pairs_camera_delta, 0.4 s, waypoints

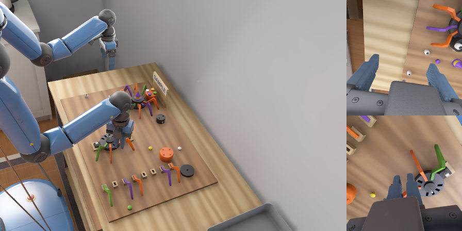R -212 113 1361, -12 73 67, -98 -18 2, 13. L -312 -260 1640, -12 73 67, 45 64 -62, 94. Camera 1119, 12 -73 -67

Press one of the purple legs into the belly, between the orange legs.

R: position x=+134 y=+51 z=-24 rotation rx=+3.0 ry=-18.1 rz=-17.1 grip=+10 | L: position x=+0 y=+0 z=+0 rotation rx=+0.0 ry=-0.1 rz=+0.0
